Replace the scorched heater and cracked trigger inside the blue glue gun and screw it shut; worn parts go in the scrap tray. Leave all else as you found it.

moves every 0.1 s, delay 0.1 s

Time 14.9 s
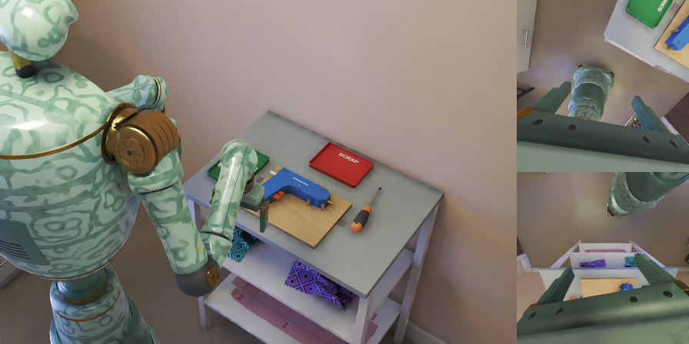C545 R492829532500600501409500541110e470795465 L435823584499600501591501459110e366786579

hold
B502499497
B506496488
B511491476
B517486464
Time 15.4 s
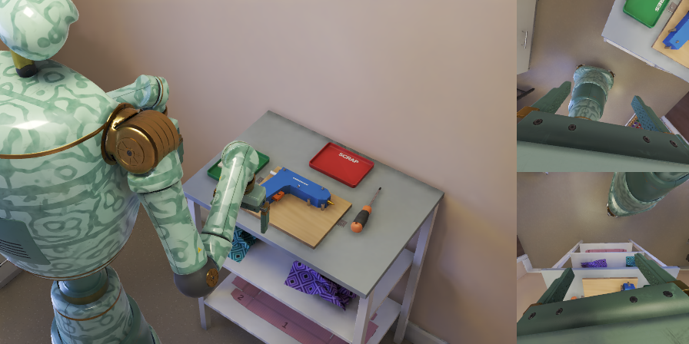C545 R494828529501600501410500544110e471795464 L440823583499600501590501456110e371786581

B522482454
L502500500 B526479445
B528476439
B530475435
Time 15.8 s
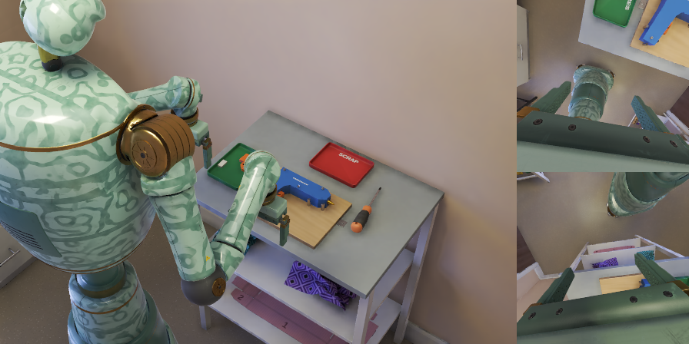C545 R509829519500600500418500557110e475796458 L463823581499600501582501443110e394786589

B531474434
B530475435
B528476439
B526479445
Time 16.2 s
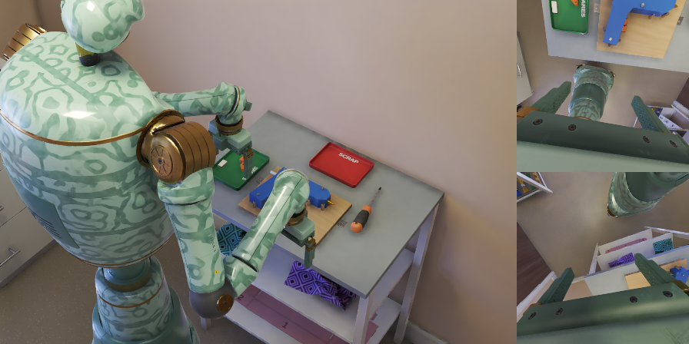C545 R524829504500600500430500571110e479796450 L491823573499600501570501429110e424786594

B522482454
B517486464
R498499500 B512490475
B506495487
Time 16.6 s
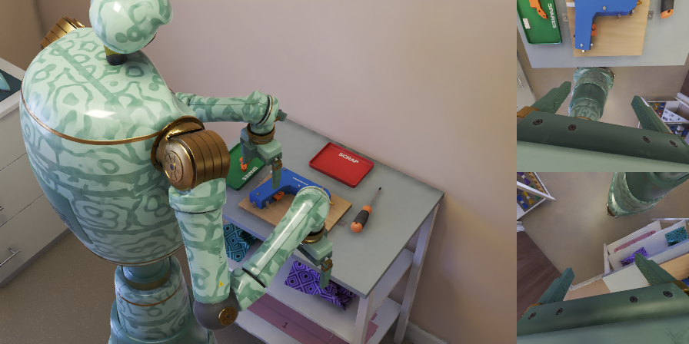C545 R532829493500600501438500579110e481796445 L506823565499600501562501421110e442786594

hold
hold
hold
hold
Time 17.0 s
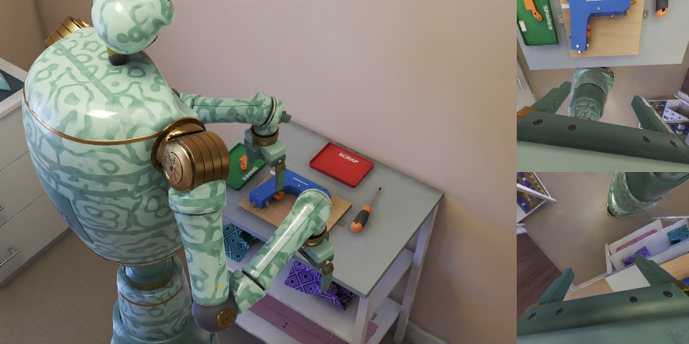C545 R531829492501600500439500579110e481795444 L506823565500600501561501421110e443786594

hold
hold
hold
hold
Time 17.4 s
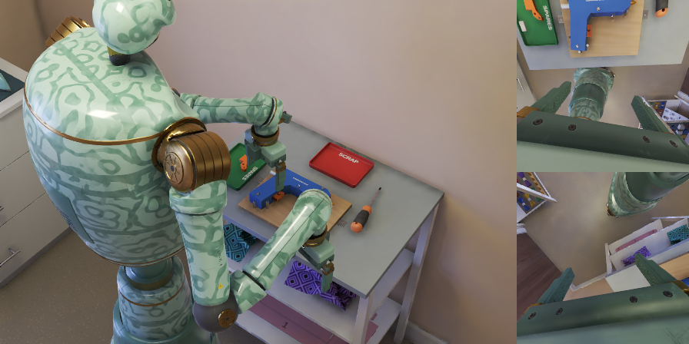C545 R532829492501600500439500579110e481795444 L506823565499600501561501421110e443786594

hold
R502500499499500499500
R503501499498499498500
R505501499497498497500
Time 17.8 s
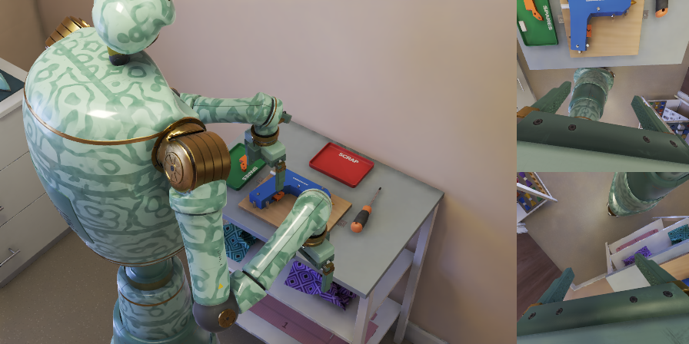C545 R532829492502600499438502579110e481795444 L507823565499600501561501421110e443786594

R507501498496498496500e501502504
R510501497495497495500e500503506
R512501496494496494500e501502506
R515500495492496492500e503502506
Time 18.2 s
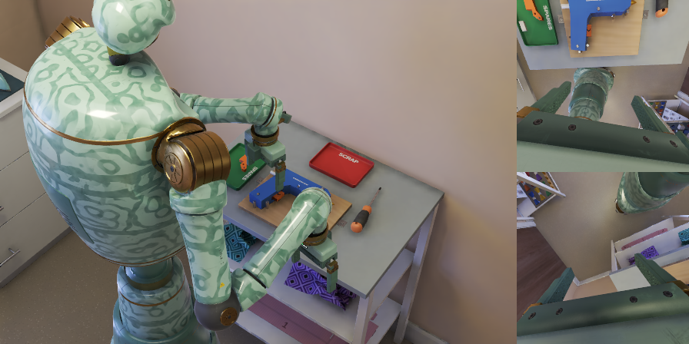C545 R536830491509599492435512575110e482796446 L507823565499600501561501421110e443786594

R516499495490496491500e503502507
R518498495489495490500e504503507
R520496495488494489500e504503508
R521493494487493489500e504503509
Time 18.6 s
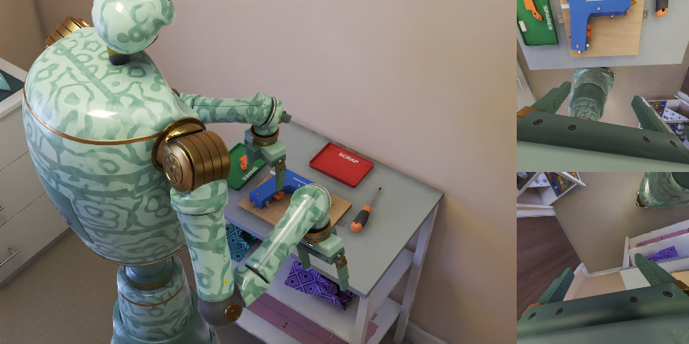C545 R544829488524595478434532567110e484797449 L507823565499600501561501421110e443786594

R522489494485493488500e504502510
R523486495483492487500e505503511
R523482496481492486500e505503512
R523477498480492485500e506503512
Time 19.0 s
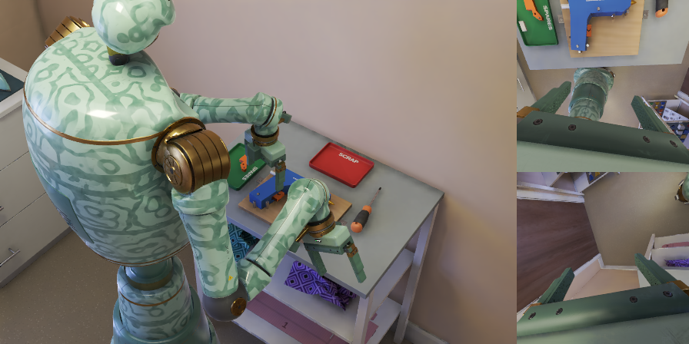C545 R554823486543581460435558549110e486798454 L507823565499600501561501421110e443786594

R523471499478493484500
R521465501476493484500
R519458506474492484500e509501515
R519449512470489486500e515500515
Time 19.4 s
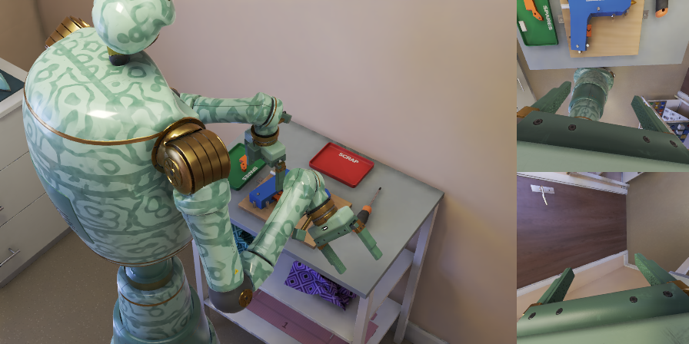C545 R562809487564552443448583518110e489799460 L507823565499600501561501421110e443786594

R518442518466487491500e521498515
R516441521464489496500e525496516
R512441521463492498500e527494515
R507439521463495498500e528493514
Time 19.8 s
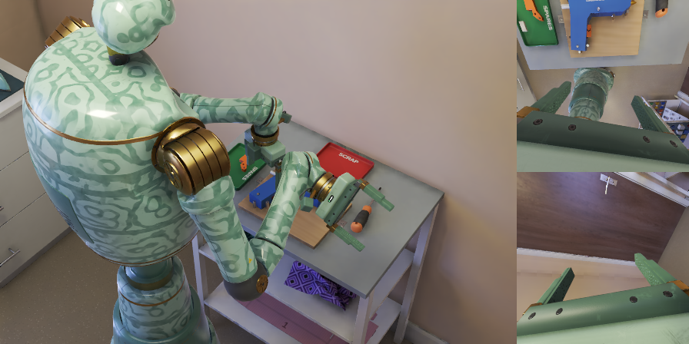C545 R569785495576516437455583467110e498798466 L507823565499600501561501421110e443786594

R502437521463498498500e528491514
R496436521463503498500e528489514
R490436521463507497500e528487514
R485437520464512497500e528486513
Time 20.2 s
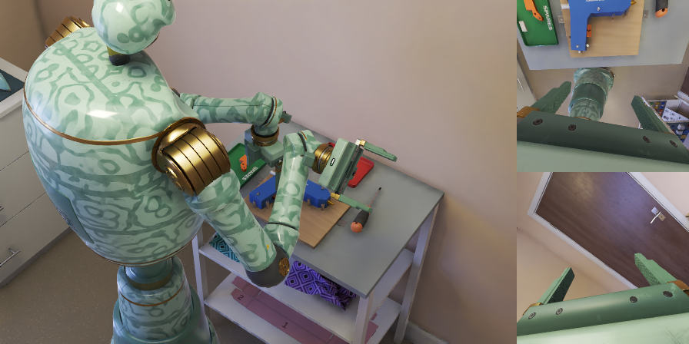C545 R568759504574479436455556430110e510794473 L507823565499600501561501421110e443786594

R479439518465516496500e528484513
R473442518468520496500e528483512
R467446517471523495500e527481512
R462450515474527495500e526480511
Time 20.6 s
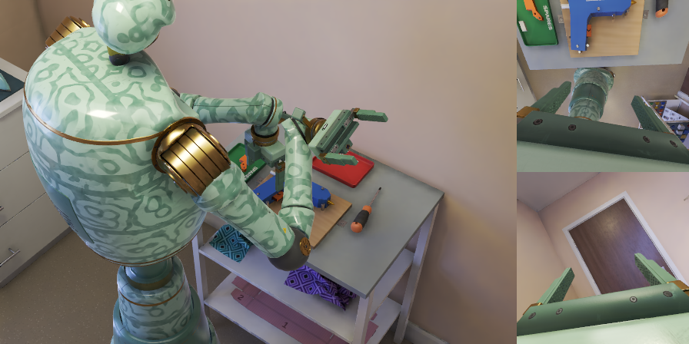C545 R557735512554446436437524426110e521787479 L507823565499600501561501421110e443786594

R458456514478530495500e525479510
R455463512483533494500e524477510
R453470511487534494500e523476509
R453477510491535494500e522475508
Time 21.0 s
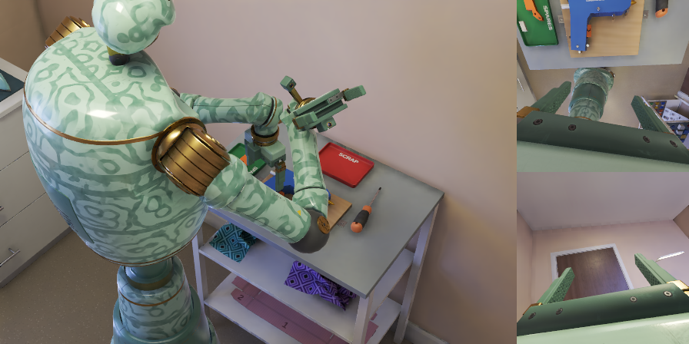C545 R538719517520427435411514457110e530778483 L507823565499600501561501421110e443786594

R453483509496536494500e521475507
R453490508501536493500e520474506
R453498507506535492500e519473506
R451507506511534489500e518471505
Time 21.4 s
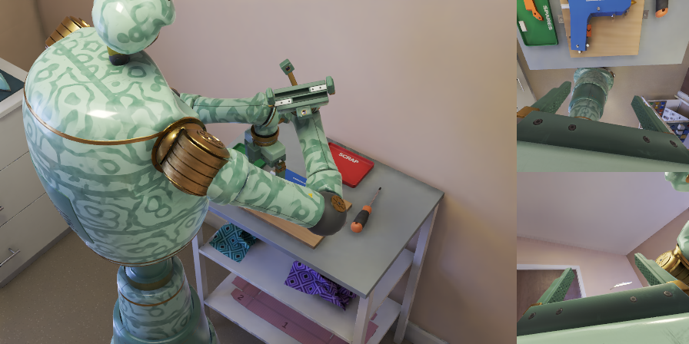C545 R518715521480427435403522506110e539768486 L507823565499600501561501421110e443786594

R450517506516532485500e518469504
R452529505520529482500e517468503
R458541504525525480500e516467502
R467551504528520475500e515463501
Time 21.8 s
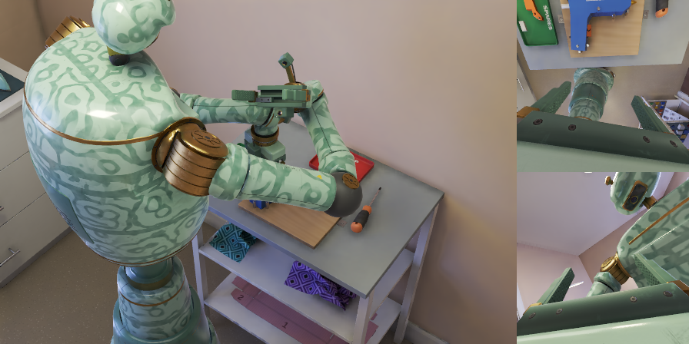C545 R499727524438455436422534552110e545755488 L507823565499600501561501421110e443786594

R479550509529516467500e514458503
R492539517527514462500e513453503
R502526525524513462500e510451505
R510518530522512465500e507451503
